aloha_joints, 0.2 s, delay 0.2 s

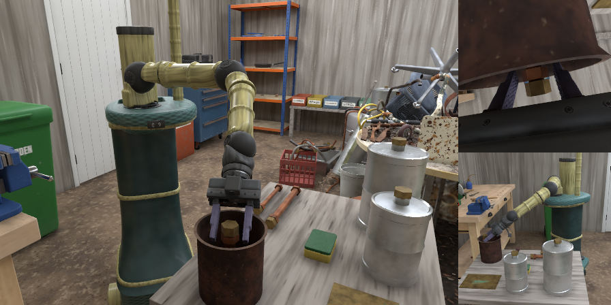R joints -48 84 -57 74 -142 -7 -141, 783 131 149, 74 -34 -58, 43 90 1, 53. Torso joints 691. Camera 1297 -23 500, -91 27 -31, 29 96 0
[-0.833, 1.467, -0.995, 1.284, -2.478, -0.129, -2.462, 0.49, 0.691]

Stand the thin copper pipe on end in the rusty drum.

[-0.846, 1.452, -0.995, 1.305, -2.479, -0.135, -2.464, 0.49, 0.692]
